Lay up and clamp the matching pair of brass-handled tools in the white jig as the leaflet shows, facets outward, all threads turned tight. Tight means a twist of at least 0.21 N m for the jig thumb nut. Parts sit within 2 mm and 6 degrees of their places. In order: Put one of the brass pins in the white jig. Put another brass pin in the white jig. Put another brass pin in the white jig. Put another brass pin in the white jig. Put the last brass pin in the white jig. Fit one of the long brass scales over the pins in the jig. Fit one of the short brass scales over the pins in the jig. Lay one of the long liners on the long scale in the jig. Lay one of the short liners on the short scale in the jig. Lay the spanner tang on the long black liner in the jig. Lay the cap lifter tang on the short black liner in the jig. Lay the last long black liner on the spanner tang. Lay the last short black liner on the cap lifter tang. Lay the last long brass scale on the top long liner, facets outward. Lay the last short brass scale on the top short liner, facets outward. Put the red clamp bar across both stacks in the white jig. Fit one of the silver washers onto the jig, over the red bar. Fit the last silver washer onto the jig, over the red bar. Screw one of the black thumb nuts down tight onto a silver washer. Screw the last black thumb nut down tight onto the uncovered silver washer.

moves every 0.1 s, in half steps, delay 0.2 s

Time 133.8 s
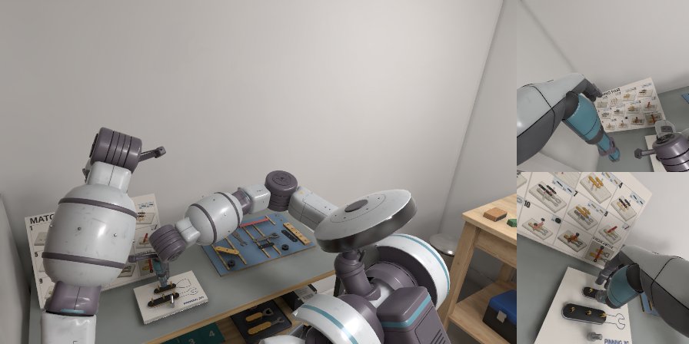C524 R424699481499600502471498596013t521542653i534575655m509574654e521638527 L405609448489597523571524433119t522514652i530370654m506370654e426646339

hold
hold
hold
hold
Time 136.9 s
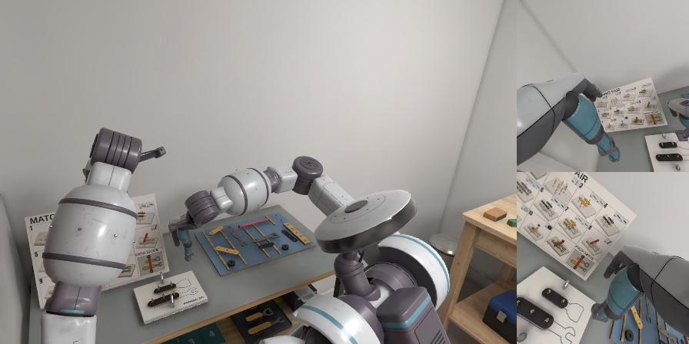C524 R440686503499600502436498577038t522517647i522597645m508554593e554634553 L405609448489597523571524433119t522514652i530370654m506370654e426646339

R549500573500462500500t500507495i501491498e605526554
R548502571500462500500t500509499i500495500e601532547
R549502569500462500500t500508500i500495500e600536541
R548500571497462499500t501506500i501495500e600530534
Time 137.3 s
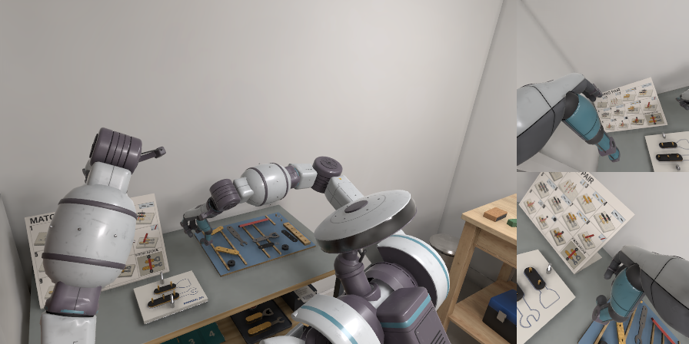C524 R450686518498600502417497556023t524527633i525585635m508554593e575640565 L405609448489597523571524433119t522514652i530370654m506370654e426646339

R550502570497462499500t501501500
R549498573500462500500t500501500
R548500571500462500500t500502500
R548500571499462498500t500502500e574526512
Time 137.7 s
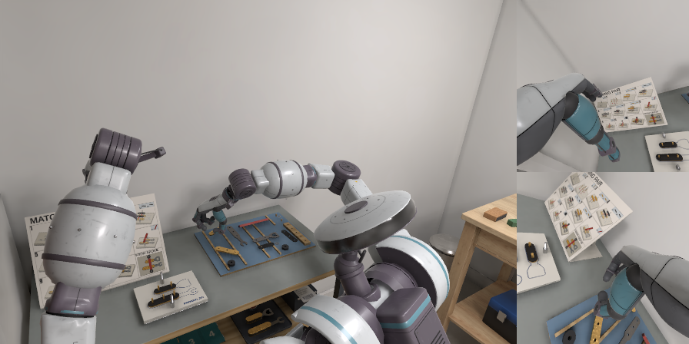C524 R460686533498600501405498530014t524533633i526580635m508554593e595647571 L405609448489597523571524433119t522514652i530370654m506370654e425646339

R548502571499462498500t500501499i500498499m500500499
R548500571500462500500i499500500m500501500
R550506570500462500500i500499500m500501500
R547510570500462500500t500501500i500501500m500500501
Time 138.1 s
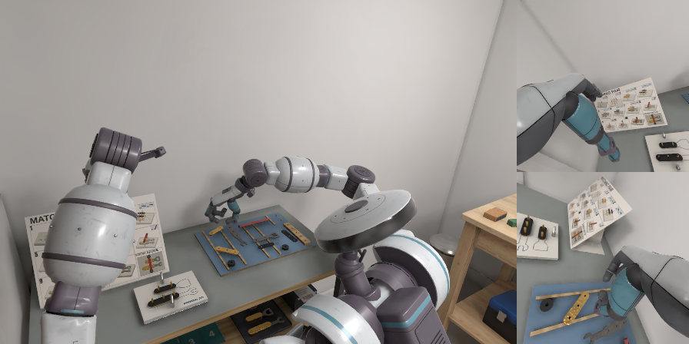C524 R470686548498600500400498502011t524535633i526579635m508554593e610653573 L405609448489597523571524433119t522514652i530370654m506370654e426646339

R545522566499462498500e534528502
R538542556499462498500i500501500
R529560541499462498500
R515576524502462499500
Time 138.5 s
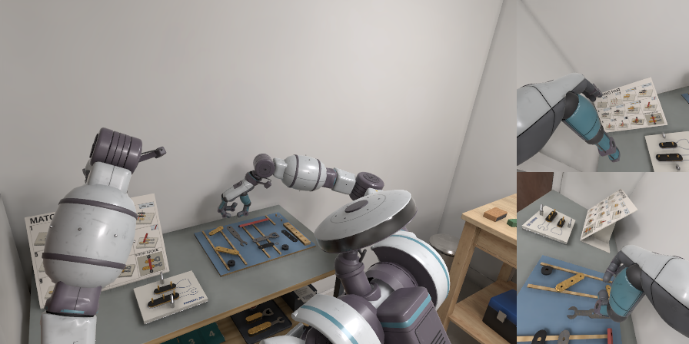C524 R480689562497600499403497475011t524536633i526580635m508554593e617660574 L405609448489597523571524433119t522514652i530370654m506370654e426646339

R504582510502466499500e487540501
R500584500501478497500e493534500
R500576500e497530499
R502552499e506524498
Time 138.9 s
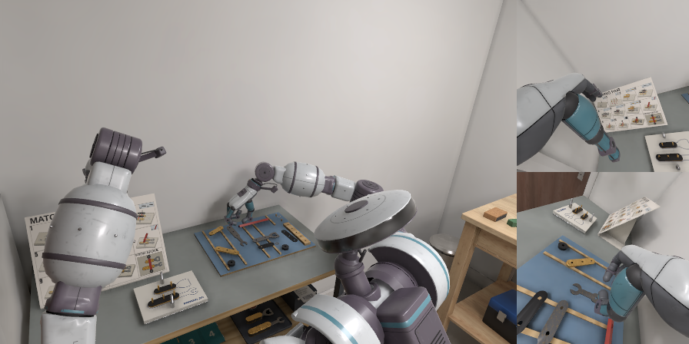C524 R483705567497600499413497451011t524536633i526580635m508554593e616669574 L405609448489597523571524433119t522514652i530370654m506370654e425646339

R502530499e504512500
R499510498
hold
hold
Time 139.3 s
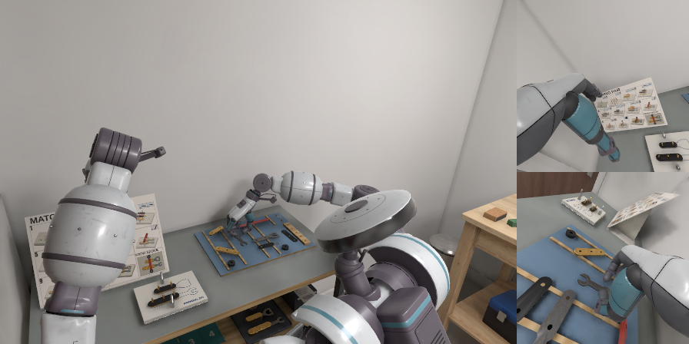C524 R483715567498600499414498450011t524536633i526580635m508554593e616672574 L405609448489597523571524433119t522514652i530370654m506370654e425646339

hold
R501510497499500503500t500501500i500499500
R500518493m500500499
R501516494498500501500t500502499i500498499m500500498
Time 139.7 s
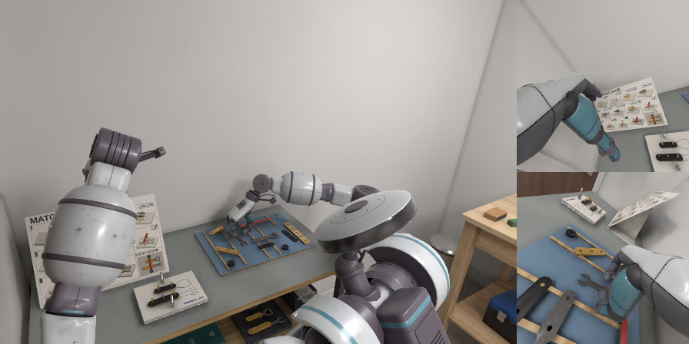C524 R483715566498600499414498450011t524536633i526580635m508554593e617673574 L405609448489597523571524433119t522514652i530370654m506370654e425646339

Rt500502500i500498500m500500499
R500508500t500501500i500499500
R500514500t500502499i500498499m500500498
R500512500t500501501i500499501m500500501
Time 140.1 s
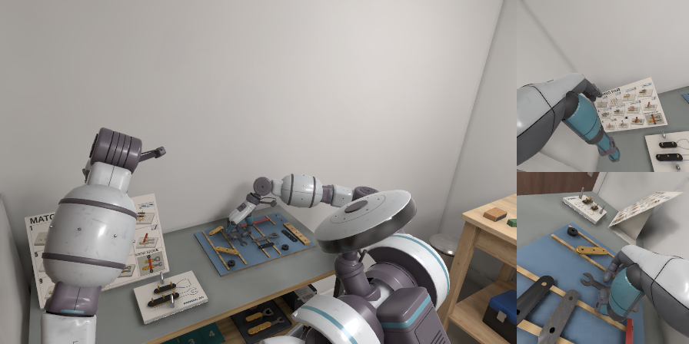C524 R483718566497600498414496450008t525538633i526578635m509554592e617674574 L405609448489597523571524433119t522514652i530370654m506370654e425646339

Rt500500501i500499500m500500501
R500508500t500502499i500497499m500500497
Rt500500501i500501500m500500501
Rt500501501i500500501
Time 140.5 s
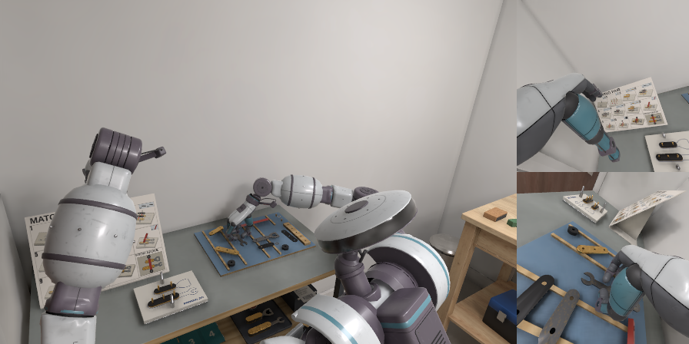C524 R483719565497600498414497450006t524539633i526577635m509554592e617674574 L405609448489597523571524433119t522514652i530370654m506370654e425646339

Rt500503501i500497501
Rt500504501
Ri501496501
Rt500499500i500501500
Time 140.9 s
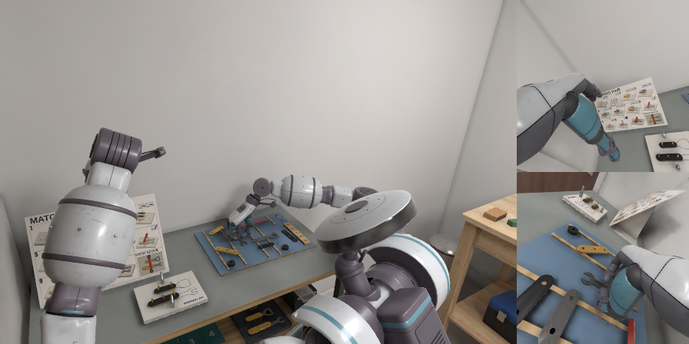C524 R483719565497600498414497450002t524542633i527574635m509554593e617674574 L405609448489597523571524433119t522514652i530370654m506370654e425646339

Rt501504498i501496498m500500498
Rt501509495i501491495m500499496
Rt501513494i502488494
Rm500500496
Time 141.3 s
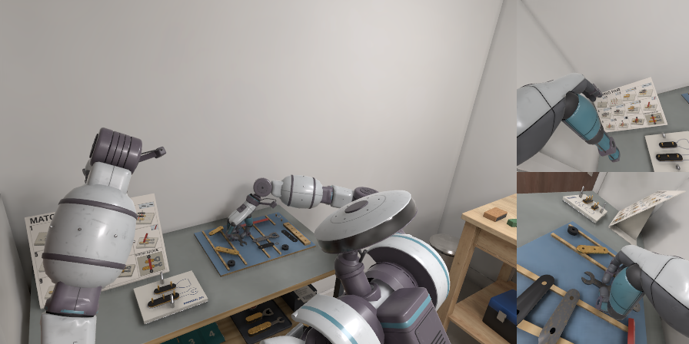C524 R483719565497600498414496450001t524543633i527573635m509554592e617674574 L405609448489597523571524433119t522514652i530370654m506370654e425646339

R500498500504500502500m500500496
R500492500510500505500t502513494i502487494m500500496
R502482499515500509500m500500496
R502476496520500513500
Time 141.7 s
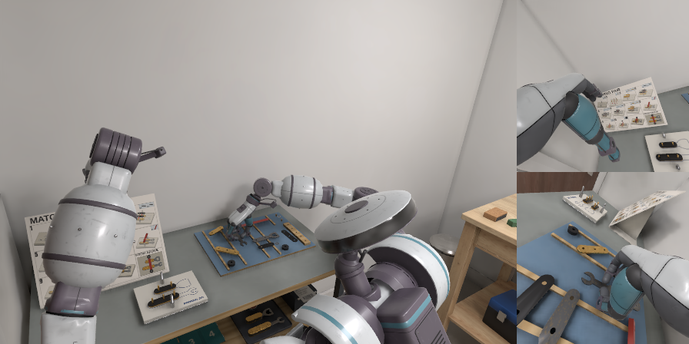C524 R483718566496600500414497450000t524543633i527573635m509554586e618674574 L405609448489597523571524433119t522514652i530370654m506370654e425646339

R504476495520500513500m500500496e525480498
R502478496515500509500
R500486500510500505500m500501497
R500498500
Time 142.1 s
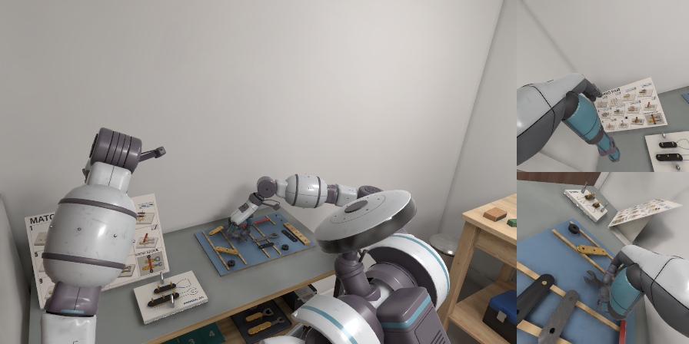C524 R483714566488598513414496450000t524543633i527573635m509554582e623671573 L405609448489597523571524433119t522514652i530370654m506370654e426646339

R500500500500500500500
R500498500m500501499
R499494498
R499478498
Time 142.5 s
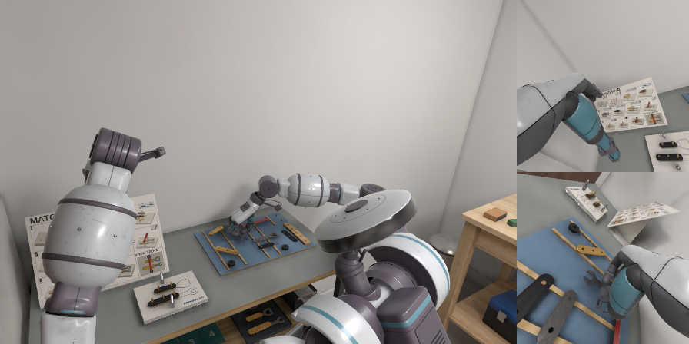C524 R483713566487598516414497449001t524543633i527573635m509555580e623670573 L405609448489597523571524433119t522514652i530370654m506370654e426646339

R498458497500498500500
R493440485500488500500
R485432469501476502500
R475446450501468502500e454484503
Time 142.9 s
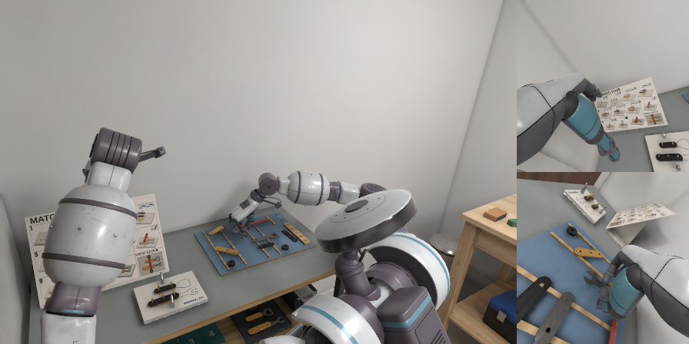C524 R483707565487598516415497448001t524543633i527573635m509556579e622668573 L405609448489597523571524433119t522514652i530370654m506370654e426646339

R468468435498464501500e444490502
R463486427498462501500e439500501
R462494425501462502500e438506499
R462500425501462502500e434508497
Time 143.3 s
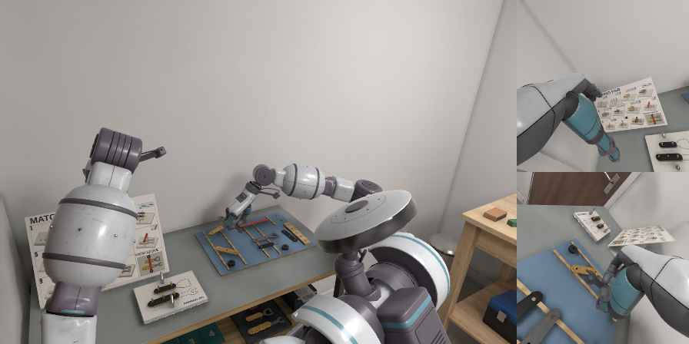C524 R477697553482598512429496429001t524543633i527573635m509556579e611667574 L405609448489597523571524433119t522514652i530370654m506370654e426646339

R462498425500464500500e430508495
R462500425500464500500e426508492
R462502425500462500500e430508490
R462500425499462503500e425508486
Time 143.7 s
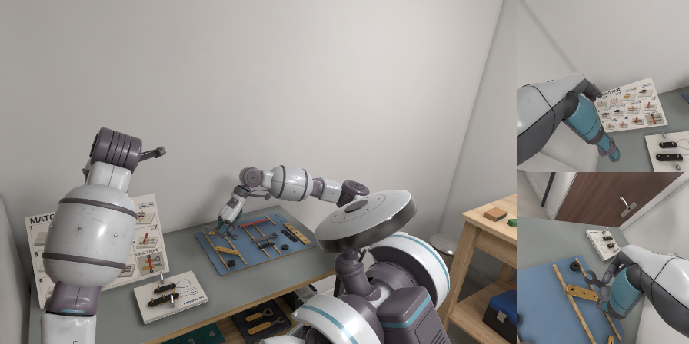C524 R469697537478597507451496413001t524543633i527573635m509556579e596668573 L405609448489597523571524433119t522514652i530370654m506370654e426646339

R463500424501464502500e424506485
R463500424501464502500e419506481
R462498425501464502500e417506477
R460498426501464502500e416504473
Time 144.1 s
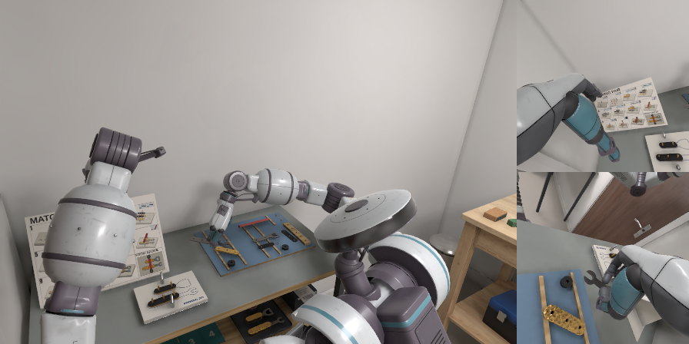C524 R461697521476597502477496403001t524543633i527573635m509556579e580670570 L405609448489597523571524433119t522514652i530370654m506370654e425646339

R462500425501462502500e416502468
R460500423501462502500e415500464
R462500422501464502500e416498461
R462500425501464502500e415498457
